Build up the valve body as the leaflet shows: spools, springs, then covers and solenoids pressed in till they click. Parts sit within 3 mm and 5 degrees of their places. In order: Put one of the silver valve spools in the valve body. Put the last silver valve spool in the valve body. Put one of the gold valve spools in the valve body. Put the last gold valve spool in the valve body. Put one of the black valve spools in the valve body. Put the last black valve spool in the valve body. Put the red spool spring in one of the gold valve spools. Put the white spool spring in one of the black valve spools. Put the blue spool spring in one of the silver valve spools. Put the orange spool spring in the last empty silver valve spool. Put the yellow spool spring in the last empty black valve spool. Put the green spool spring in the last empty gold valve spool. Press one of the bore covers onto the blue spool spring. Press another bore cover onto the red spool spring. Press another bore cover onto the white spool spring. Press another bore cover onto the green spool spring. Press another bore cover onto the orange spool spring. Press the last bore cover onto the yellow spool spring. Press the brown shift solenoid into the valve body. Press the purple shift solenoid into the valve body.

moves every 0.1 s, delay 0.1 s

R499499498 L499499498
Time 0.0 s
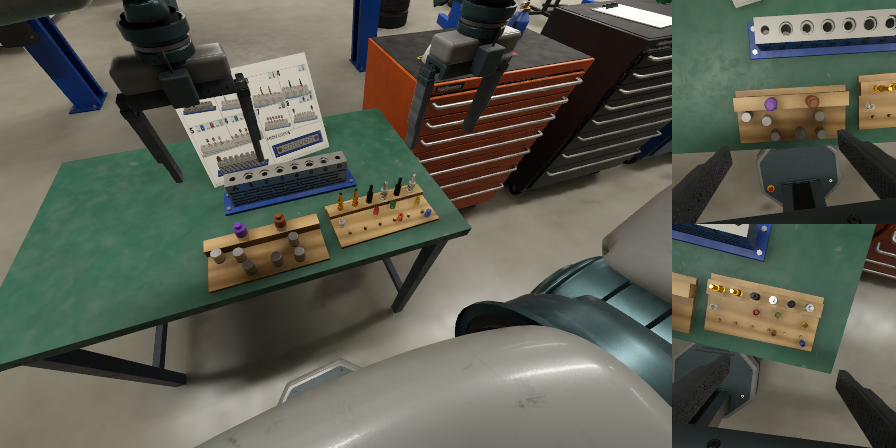C553 R552576361500600500592500538128e620488314 L449575337500600500592500538128e378517291

B499496498
B498487493
R502499499 L502499499 B496474486
B493461479
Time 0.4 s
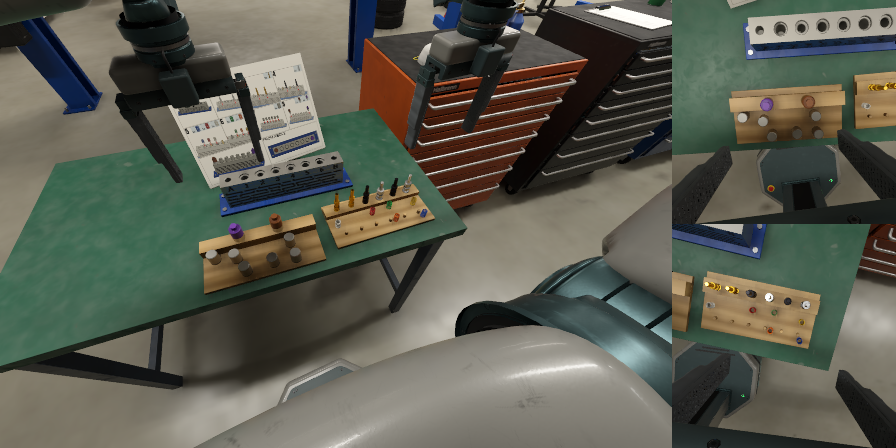C553 R553576361501600500592499538128e620488314 L449575337501600500592499538128e378517290

B491452474
B490446470
B490443469
B490444470
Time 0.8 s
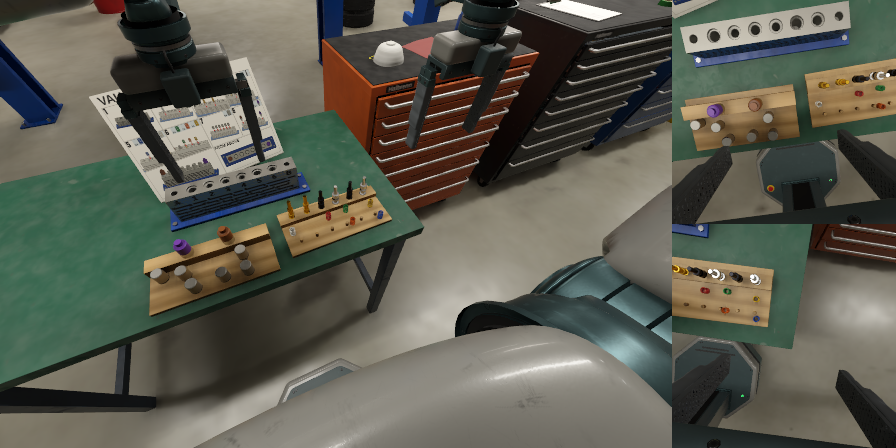C554 R553576361500600500592500538128e616488314 L449575336500600500592500538128e374517288

B490448471
B491455474
B494464480
B496476487
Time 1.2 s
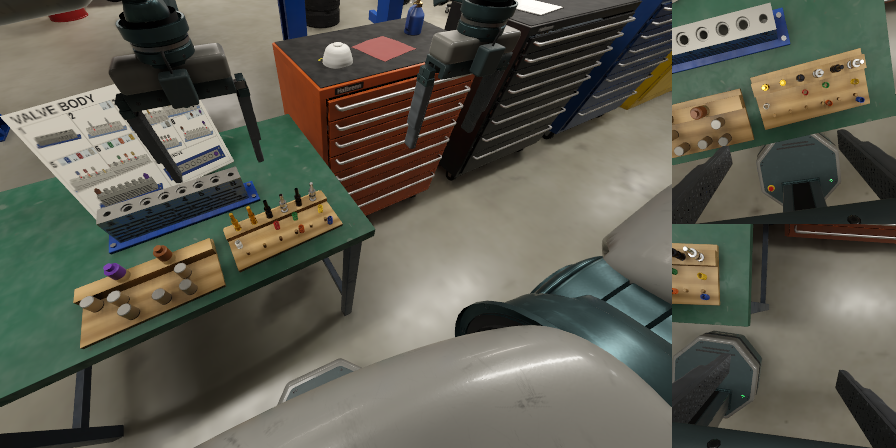C554 R552577361499600500592501538128e616487314 L448575336499600500592501538128e374517289

B498489493
hold
hold
hold
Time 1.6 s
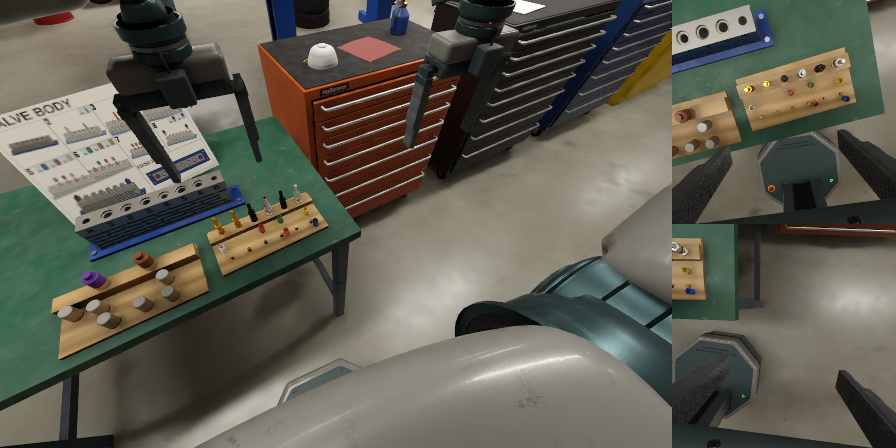C554 R551576361500600500592500538128e619487314 L448575336500600500592500538128e377517291

hold
hold
hold
hold
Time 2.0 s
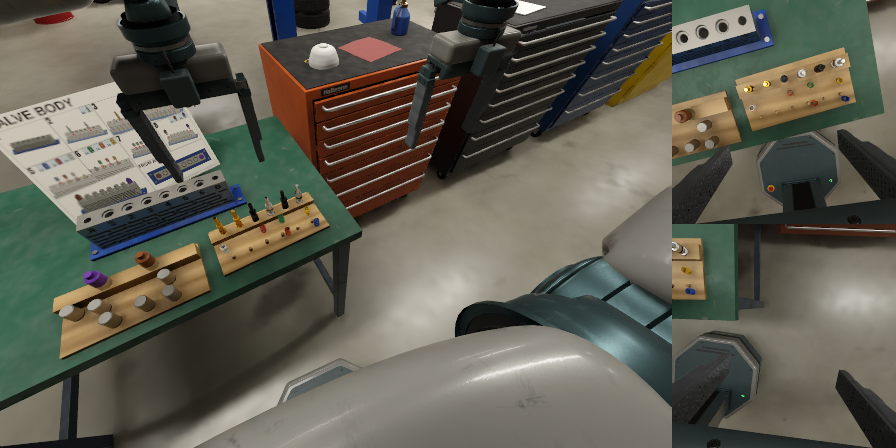C554 R552576361500600500592500538128e620488313 L449575337500600500592500538128e378517291

hold
L503502505
L510507514
L517519525
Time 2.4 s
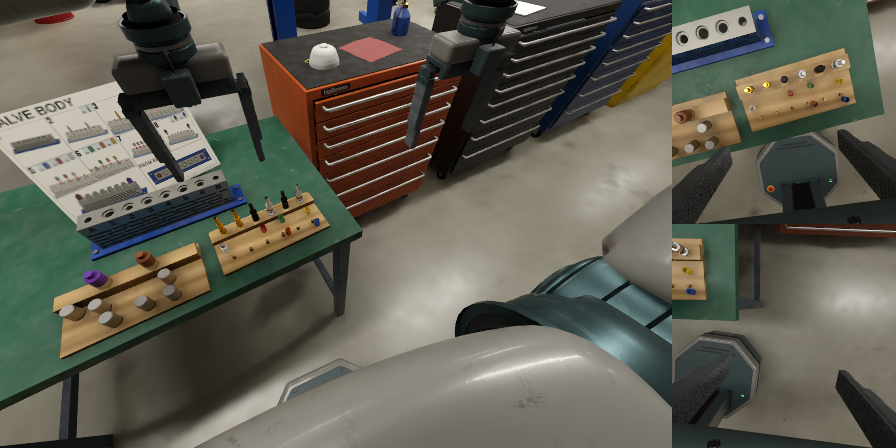C553 R552576361500600500592500538128e620488314 L450575338500600500592500538128e378517292

L521530532500500500460
R500499499 L523539536500500500460
L523543537501500500460
L522545537501500500460
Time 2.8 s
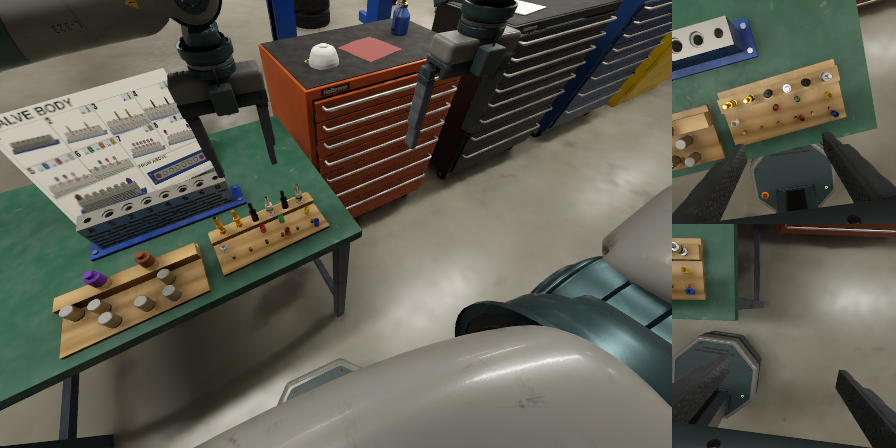C554 R552576361500600500592500538128e620488313 L457586349500600499592501538086e386523299

L523545537502500500460
L523546536501500500472
L523546536
L521543534
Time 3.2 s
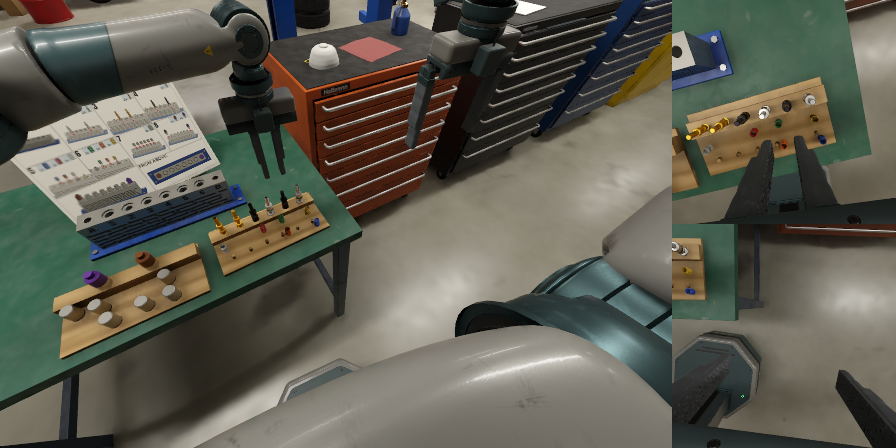C554 R552576361500600500592500538128e620488313 L465602362500600498592501538026e398533308

L518539530
L514530523502500499500
L510522516
L506512509
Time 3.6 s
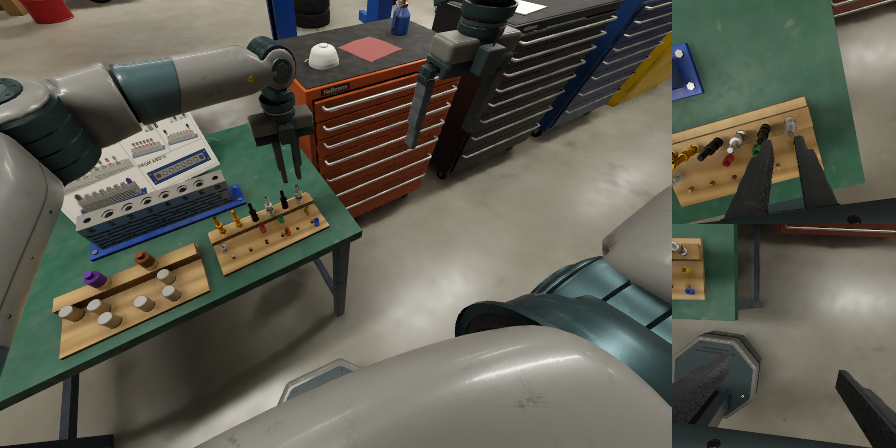C554 R552576361500600500592500538128e620487313 L471616373500600498592501538026e409543313

hold
hold
hold
hold
hold
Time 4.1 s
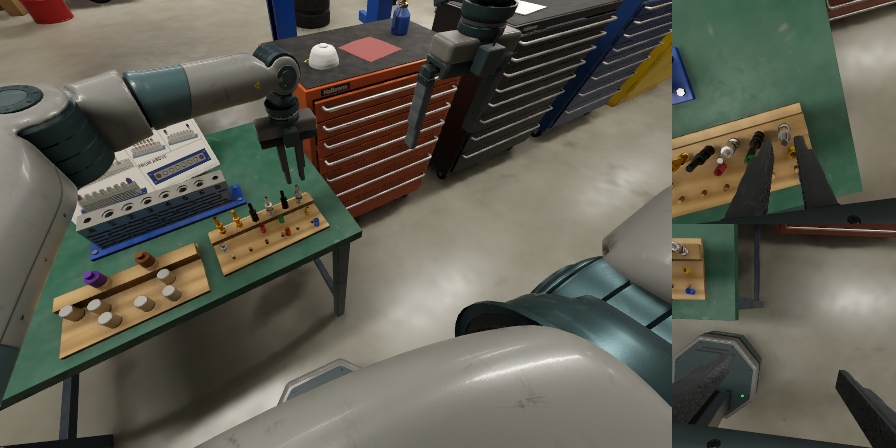C554 R552576361500600500592500538128e620487313 L473618375500600500592500538026e412545314

hold
L499497498
hold
hold
L500499498
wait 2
